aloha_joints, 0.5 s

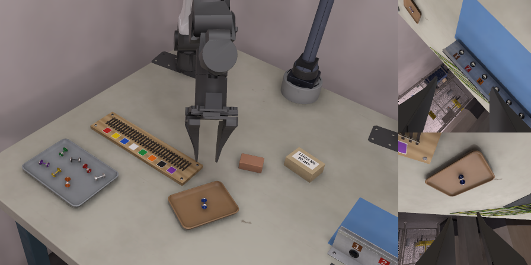R joints 34 13 101 25 93 2, 440 -53 104, 57 33 -76, -51 86 -1, 35. L joints -41 -15 130 47 37 -20, 307 349 119, 66 -47 -58, 4 80 -60, 75. Camera 1044 211 733, -68 -32 -66, -47 88 6
[-0.720, -0.262, 2.264, 0.828, 0.654, -0.354, 1.00, 0.591, 0.226, 1.763, 0.442, 1.615, 0.031, 0.46]

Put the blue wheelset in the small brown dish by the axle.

done
